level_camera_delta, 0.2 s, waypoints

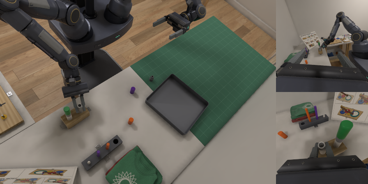R -112 868 361, 29 61 -73, -93 0 -37, 22. L 239 628 692, -81 11 -58, -55 22 81, 110. Base. Camera 1726, 16 86 48, 98 -18 0

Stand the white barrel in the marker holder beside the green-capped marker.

R500506500500499499478 L500500501500500500500 B500500500
